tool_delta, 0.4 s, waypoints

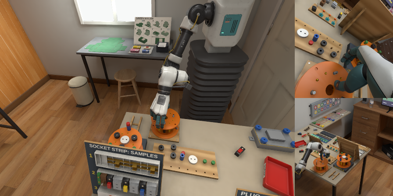R 53 565 483, -1 100 1, -35 1 -94, 51, tips 16 13 124, 24 79 125, 7 80 125, -10 40 66, -21 39 60. Base. Camera 685, -2 65 76, 100 4 0

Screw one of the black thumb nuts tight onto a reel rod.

R506532458500501469489t500507500i500497500m500494500r500500500l500500500 B500500500
